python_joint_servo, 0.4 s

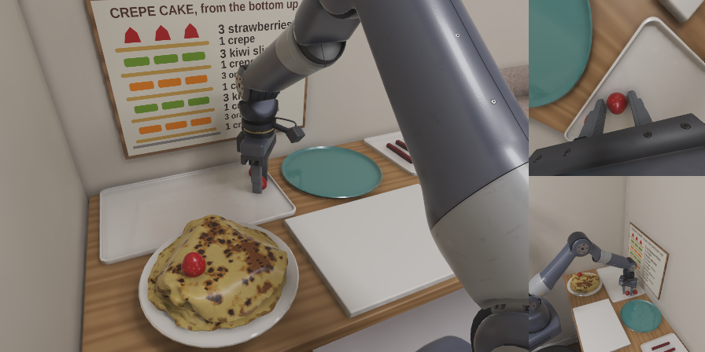R joints 15 55 65 0 60 -50, 597 -149 19, -1 0 -100, -57 82 0, 38. Torso joints 507. Base. Camera 107 256 437, 64 -55 -53, -65 -76 -1
arm.servo_j([0.269, 0.958, 1.133, -0.005, 1.055, -0.869])
arm.gripper.move(0.038)
torso.move(0.507)
base.move(0.000, 0.000, 0.000)

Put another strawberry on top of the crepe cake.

arm.servo_j([0.274, 0.958, 1.135, 0.003, 1.050, -0.877])
arm.gripper.move(0.032)
